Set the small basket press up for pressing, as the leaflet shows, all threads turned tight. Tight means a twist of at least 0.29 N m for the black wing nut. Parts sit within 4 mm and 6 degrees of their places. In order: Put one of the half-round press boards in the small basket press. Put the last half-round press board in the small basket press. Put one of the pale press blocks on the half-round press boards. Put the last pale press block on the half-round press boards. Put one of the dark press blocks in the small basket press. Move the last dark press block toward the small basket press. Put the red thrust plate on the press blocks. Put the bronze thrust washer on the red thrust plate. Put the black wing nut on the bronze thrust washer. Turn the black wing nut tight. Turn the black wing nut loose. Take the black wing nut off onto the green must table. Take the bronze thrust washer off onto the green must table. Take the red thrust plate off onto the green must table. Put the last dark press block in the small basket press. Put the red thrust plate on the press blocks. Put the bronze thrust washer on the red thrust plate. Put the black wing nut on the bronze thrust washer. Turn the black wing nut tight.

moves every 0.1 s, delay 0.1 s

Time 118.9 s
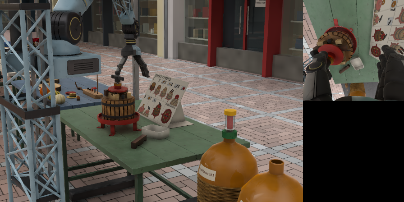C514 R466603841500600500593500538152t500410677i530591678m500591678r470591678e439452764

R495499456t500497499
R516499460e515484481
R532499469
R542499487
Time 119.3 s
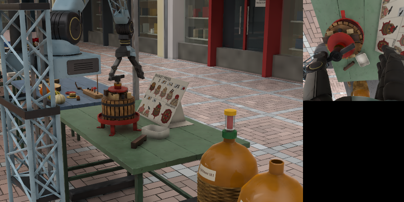C514 R466603825500600500593500537152t500407676i530591678m500591678r470591678e443444756

R543500506
R534500525
R521500538
R501499543
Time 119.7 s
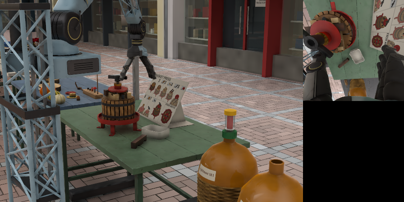C514 R482603830499600500593501537152t500406675i530591678m500591678r470591678e451451759

R482499540t500502501
R466499527
R457499510
R459499489
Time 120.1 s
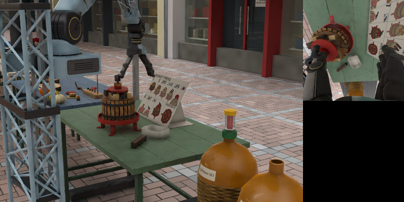C514 R476602843499600499593501538152t500408676i530591678m500591678r470591678e446456764

R466499472
R481499464t500498499
R496499463
R507500470t500498499
